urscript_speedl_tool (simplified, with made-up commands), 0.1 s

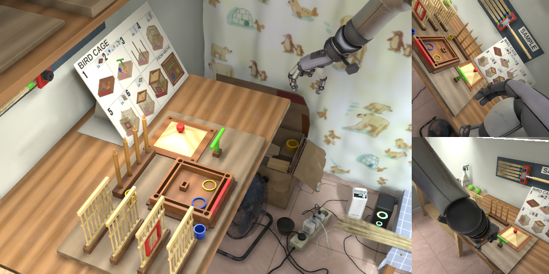R 264 747 1018, 1 100 0, -96 1 27, 45, tips 13 11 105, 20 68 105, 5 69 105, -9 34 55. Base. Camera 1019, 0 67 74, 100 0 0

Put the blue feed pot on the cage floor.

speedl(in_tool([0.187, 0.102, 0.095, 0.03, 0.03, 0.17]), a=5)
rq_move(129)
set_thumb([0.000, 0.000, 0.000])
set_index([0.000, 0.000, 0.000])
set_middle([0.000, 0.000, 0.000])
set_ring([0.000, 0.000, 0.000])
set_base([0.000, 0.000, 0.00])
